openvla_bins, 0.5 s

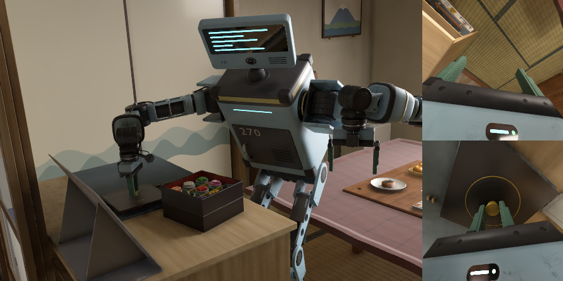R -282 185 1535, 7 96 27, -18 28 -94, 29. L 416 81 1230, 6 96 26, 92 4 -38, 110. Base. Camera 613, -6 -96 -26

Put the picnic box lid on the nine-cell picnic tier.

138 73 104 127 122 126 55 128 128 128 128 128 128 255 128 128 128
